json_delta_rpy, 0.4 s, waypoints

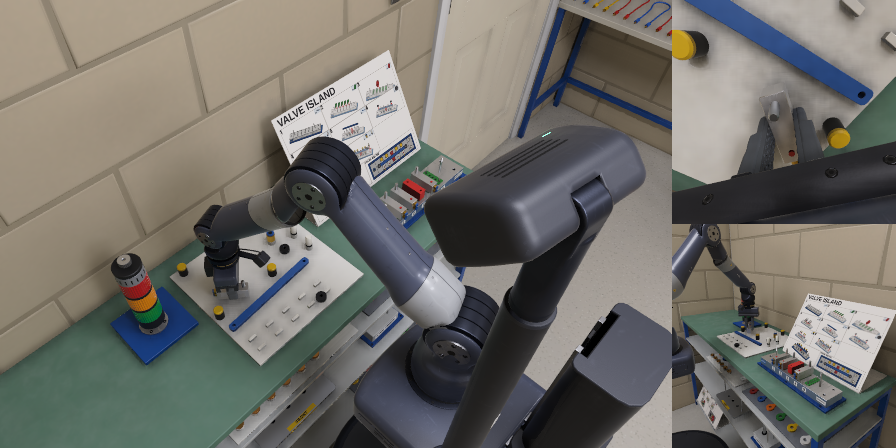R 534 169 842, 1 -1 -100, -78 62 -1, 21. Base. Camera -132 506 1904, 46 -46 -76, -71 -71 0

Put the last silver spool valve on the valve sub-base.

{"arm": {"position": {"x": -7.8, "y": -49.6, "z": 73.6}, "rotation": {"roll": 0.4, "pitch": 0.1, "yaw": 10.6}, "grip": 0.00}, "base": {"forward": 0.2, "left": 0.2, "turn_left": 0.0}}
